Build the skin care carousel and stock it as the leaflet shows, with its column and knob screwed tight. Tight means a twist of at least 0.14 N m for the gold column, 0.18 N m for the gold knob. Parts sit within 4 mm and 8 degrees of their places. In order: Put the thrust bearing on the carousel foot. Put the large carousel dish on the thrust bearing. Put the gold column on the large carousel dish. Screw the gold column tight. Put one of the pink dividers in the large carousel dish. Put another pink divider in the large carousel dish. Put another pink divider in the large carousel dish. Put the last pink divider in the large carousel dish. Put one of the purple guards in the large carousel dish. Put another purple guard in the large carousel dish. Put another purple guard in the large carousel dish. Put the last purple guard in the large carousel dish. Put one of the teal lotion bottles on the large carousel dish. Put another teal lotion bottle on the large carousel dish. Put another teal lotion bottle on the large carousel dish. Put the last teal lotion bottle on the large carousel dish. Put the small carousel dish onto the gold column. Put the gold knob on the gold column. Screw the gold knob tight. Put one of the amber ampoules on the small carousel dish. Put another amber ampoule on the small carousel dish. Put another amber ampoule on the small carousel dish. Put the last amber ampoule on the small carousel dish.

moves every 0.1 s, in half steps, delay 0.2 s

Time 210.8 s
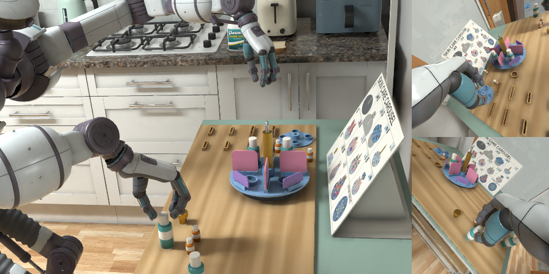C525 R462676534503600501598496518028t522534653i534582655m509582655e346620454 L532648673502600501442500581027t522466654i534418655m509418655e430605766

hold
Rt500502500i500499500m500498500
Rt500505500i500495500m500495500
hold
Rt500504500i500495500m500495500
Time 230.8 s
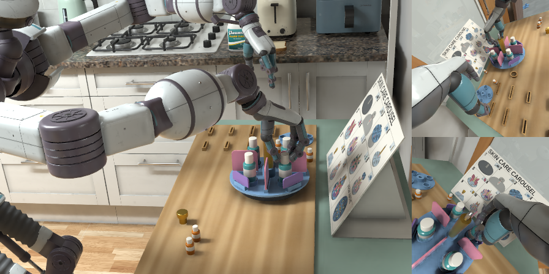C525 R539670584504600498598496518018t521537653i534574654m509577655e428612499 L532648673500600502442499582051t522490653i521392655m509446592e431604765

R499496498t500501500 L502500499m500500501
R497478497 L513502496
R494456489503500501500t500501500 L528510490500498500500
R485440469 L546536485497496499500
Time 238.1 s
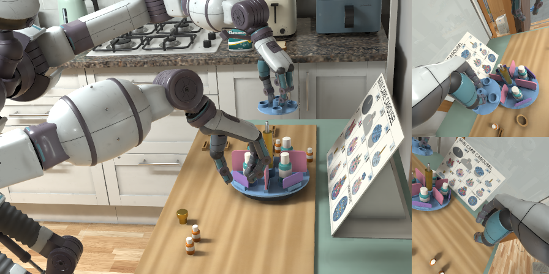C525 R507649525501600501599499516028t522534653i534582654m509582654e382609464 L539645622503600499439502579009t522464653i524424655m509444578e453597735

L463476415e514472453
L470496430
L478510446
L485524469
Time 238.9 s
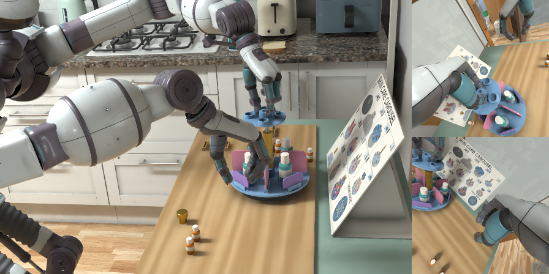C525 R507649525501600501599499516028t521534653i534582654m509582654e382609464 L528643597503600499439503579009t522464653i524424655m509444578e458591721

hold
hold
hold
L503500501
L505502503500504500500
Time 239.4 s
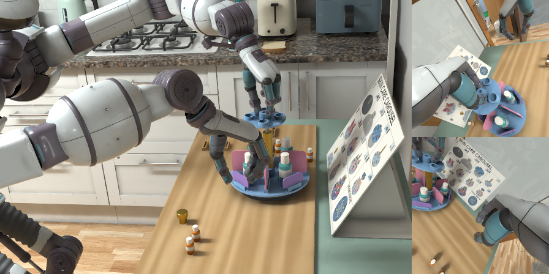C525 R507649525501600501599499516028t521534653i534582654m509582654e382609464 L528643597504600499439503579009t522464653i524424655m509444578e458591721

L507502502500506500500
L509502501
L506502500500502500500
L502506499e499496498
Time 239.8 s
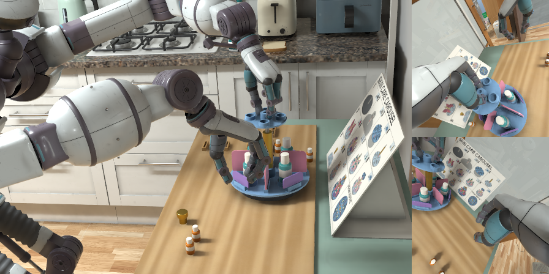C525 R507649525501600501599499516028t521534653i534582654m509582654e382609464 L529644597504600499441503580009t522464653i524424655m509444578e459592721

L500508500
L500508500
L500510500
L500512500
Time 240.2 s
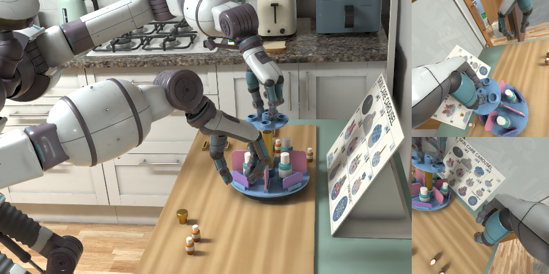C525 R507649525501600501599499516028t522534653i534582654m509582654e382609464 L530645597504600499442503581009t522464653i524424655m509444578e459592720

L500512500
L500510500
L500510500
L500510500
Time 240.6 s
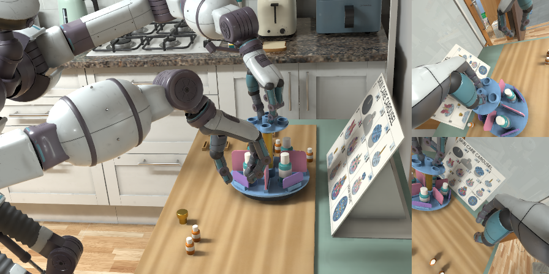C525 R507649525501600501599499516028t522534653i534582654m509582654e382609464 L530647597504600499441503581009t522464653i524424655m509444578e459593720

L500510500
L500510500
L500510500
L500512500
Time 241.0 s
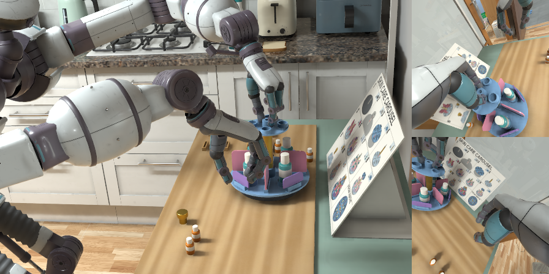C525 R507649525501600501599499516028t522534653i534582654m509582654e382609464 L530649597504600499441503581009t522464653i524424655m509444578e459594720

L500512500
L500512500
L500510500
hold
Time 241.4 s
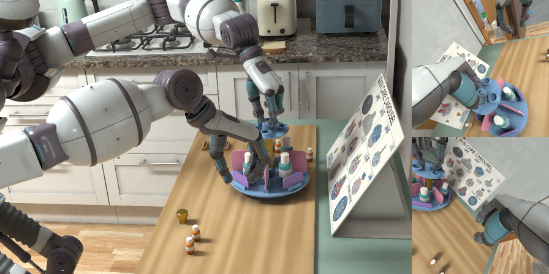C525 R507649525501600501599499516028t522534653i534582654m509582654e382609464 L530652597504600499441503581009t522464653i524424655m509444578e460595720

hold
Rt500498500i500502500m500502500 Lt501490497i501510497
Rt500495500i500505500m500504500 Lt500497499i500503499
Lt500501500i500499500
Rt500497500
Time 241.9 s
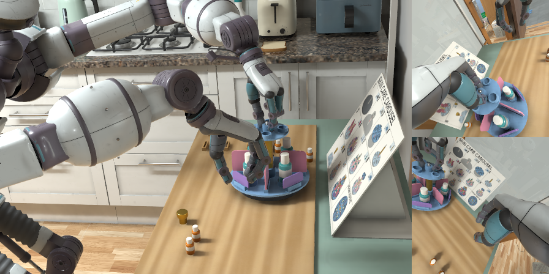C525 R507649525501600501599499516028t522534653i534582654m509582654e382609464 L530652597504600499441503581009t522464653i524424655m509444578e460596721

Lt500501500i500499500
Rm500501500 Lt500501500
Lt500503500i500497500
Lt500507500i499491500m500502503
Lt500508500m500500505
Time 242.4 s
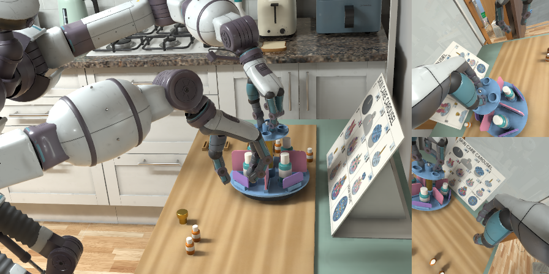C525 R507649525501600501599499516037t521529653i534587654m509587654e382609464 L530653597504600499441503581012t522466653i524422655m509444578e460596721

Lt499507500i499495500m500500507
R498498501 L500498500m500500508
R490488508 L499480504i500501500m500500507e495484504
R480480517 L500458513m500501506
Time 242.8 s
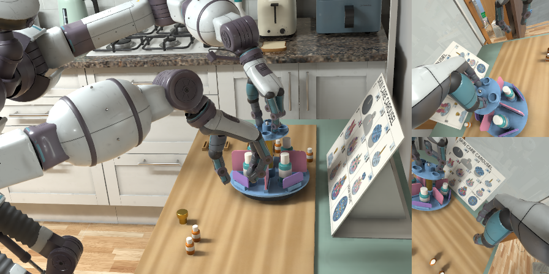C525 R507649525501600501599499516037t521529653i534587654m509587654e382609464 L530653597504600499441503581023t522473653i523413655m509445583e460596721

R463486534 L499442534t500497500
R447506549500498500500 L501444559t500495500m500500502
R436528560 L504450581m500500502e474488553
R431542565 L506460593503500501500e468492561
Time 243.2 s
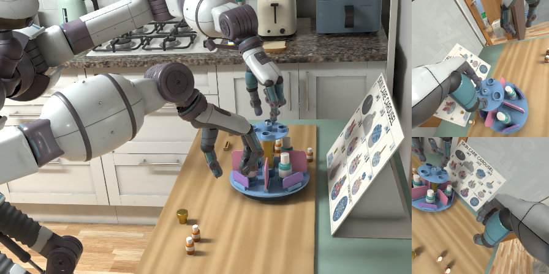C525 R502647530501600501599499516038t521529653i534587654m509587654e380608463 L530644602504600499441503581023t521474653i523414655m509446592e458593723

R429554566500498500500 L506470599e467500564
R431558563 L505476602e465504565
R433568558501498502500 L503486604501502502500e463510565
R439570556501498502500 L505490604e463514561
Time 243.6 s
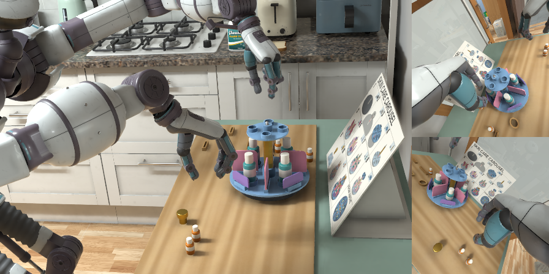C525 R487656543502600500599498517038t521529653i534587654m509587654e376610461 L531636622504600499441503581019t522470653i523414655m509446593e451592736

R447574549 L506498606501500504500e463518559
R455572542 L506502606e463516554
R468566530500498500500 L507508603e463520553
R477560520 L506516599503500501500e465524547
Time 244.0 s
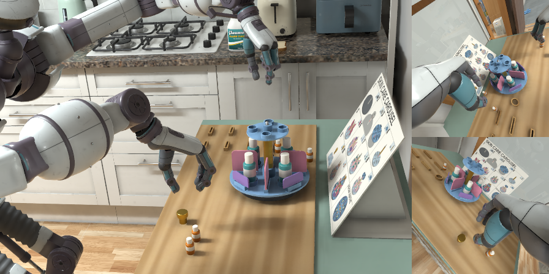C525 R476669553502600500598499518038t521529653i534587654m509587654e374615460 L531635641503600500442502581019t522470653i523414655m509446593e443595749

R487550511 L503526592e468524542
R494536506 L504528581e468518538
R497522503 L503536565
L503540546
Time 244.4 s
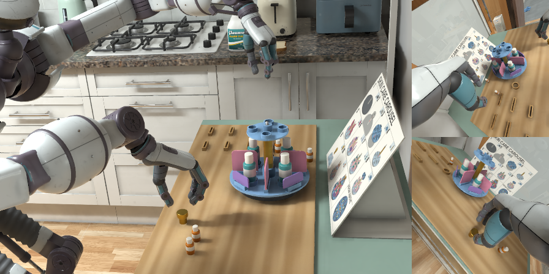C525 R471681558502600500598498518038t521529653i534587654m509587654e374619460 L532638662502600500442501581019t522470653i523414655m509446593e435599760

L503538527
L502530512
L499518504
L499508503501500502500
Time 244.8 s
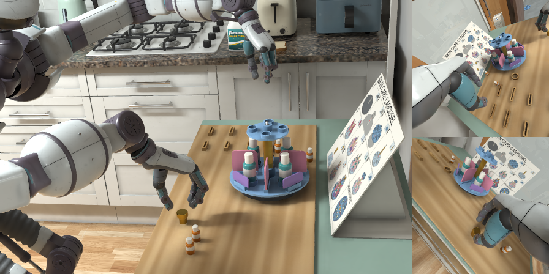C525 R471684558502600500598498519038t521529653i534587654m509587654e375620460 L532645672502600500442501581019t522470653i523414655m509446593e431604765

L500500500
hold
R500504500
R499516498
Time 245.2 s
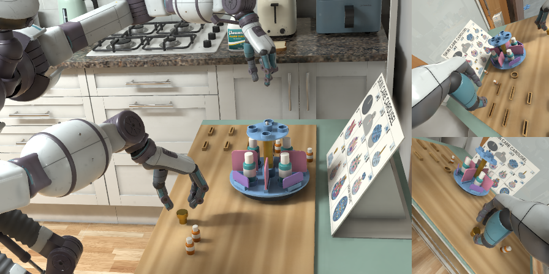C525 R471684558502600500598498519038t521529653i534587654m509587654e375620460 L532648673501600501442500581019t522470653i523414655m509446593e431605765

R499532498
R499536498 L500500500
R501528497
R500516500
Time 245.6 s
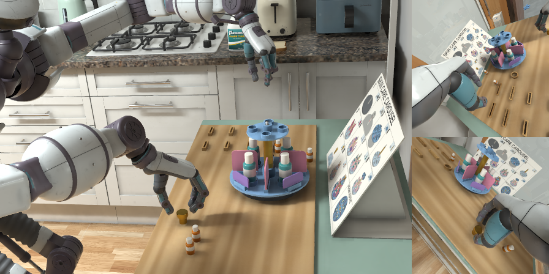C525 R470688558501600500598499519038t521529653i534587654m509587654e375622460 L532648673501600501442500581019t522470653i523414655m509446593e431605765

hold
hold
hold
Rt500504500i500497500m500497500
Rt500506500i500495500m500496500
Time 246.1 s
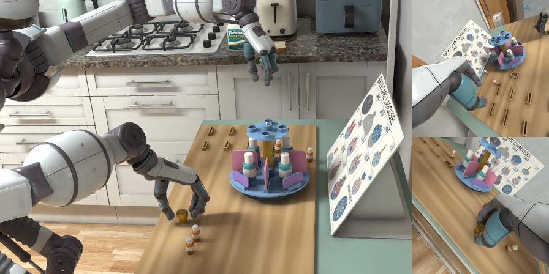C525 R471691558502600500598498519038t521529653i534587654m509587654e375624460 L532648673501600501442500581019t522470653i523414655m509446593e431605765

Rm500496500
Rt500505500i500495500m500496500
Rt500504500i500495500m500496500
Rt500505500i500495500m500496500
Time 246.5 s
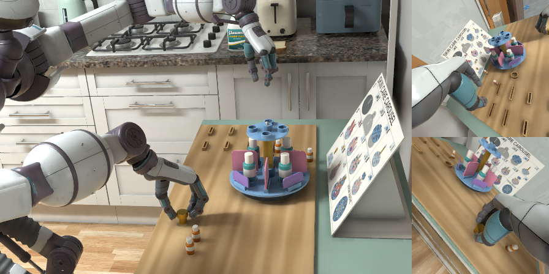C525 R471691558502600500598498519028t521534653i534582654m509583654e375624460 L532648673501600501442500581019t522470653i523414655m509446593e431605765

Rt500500499i500495500m500495500
Rt500503499i499499500m500499500
Rt501509498i499497499m500498499
Rt501516496i499496498m500496498
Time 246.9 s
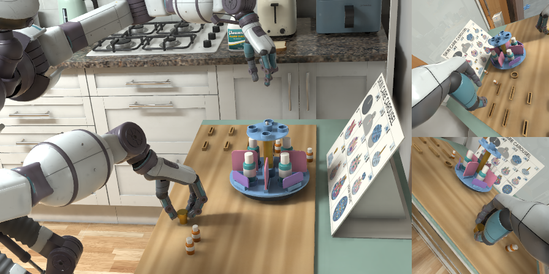C525 R471691558502600500598498519023t521535654i534577655m509579655e375624460 L532648673501600501442500581019t522470653i523414655m509446593e431605765

R500494500i499494498
R500480500t501514496i499492498m499493497
R500472500e497480497
R500474500e497482497
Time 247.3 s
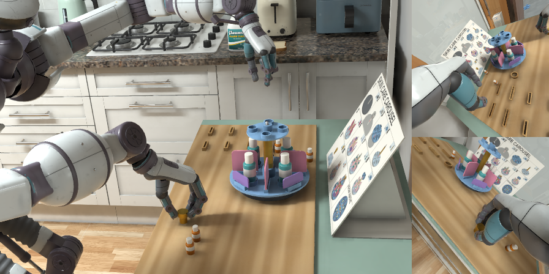C525 R471691558501600500598499519021t521538653i534578655m509580655e375623460 L532648673501600501442500581019t522470653i523414655m509446593e431605765

R500482500
hold
hold
hold
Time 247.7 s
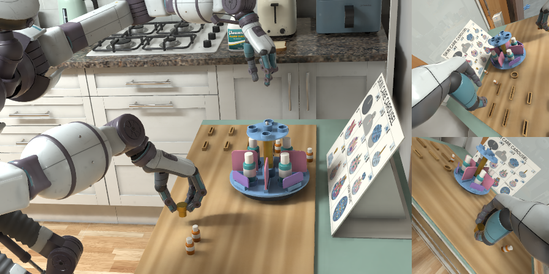C525 R470686558502600500598498519020t521538653i534578655m508579654e374621460 L532648673501600501442500581019t522470653i523414655m509446593e431605765

R505478503
R513452508500498500500
R527432518502496499500
R541426528502494499500
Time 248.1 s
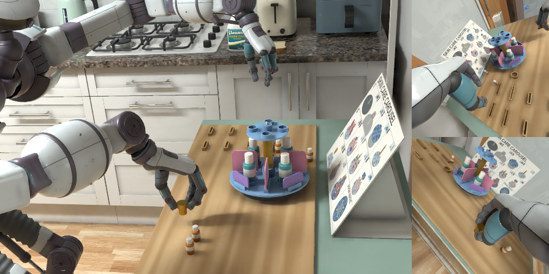C525 R471683558502600500598498519020t521538653i534578655m508579654e375620460 L532648673501600501442500581019t522470653i523414655m509446593e431605765

R557424538500492500500e559464525
R565426542500490500500e568464532
R568430545500490500500e569464536 Le498494501
R570434546502490499500e568466539
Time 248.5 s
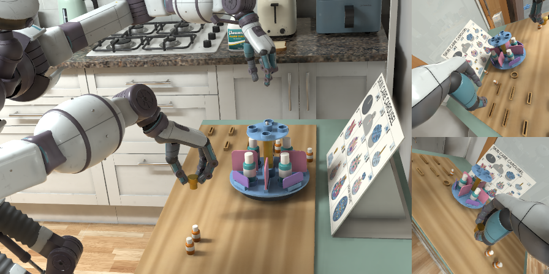C525 R480667564502600501597498524020t521538653i534578655m508579654e383615464 L532648673501600501442500581019t522470653i523414655m509446593e431605765

R573434549501490497500
R573442549501488497500
R576446550501488497500
R578448550501488497500
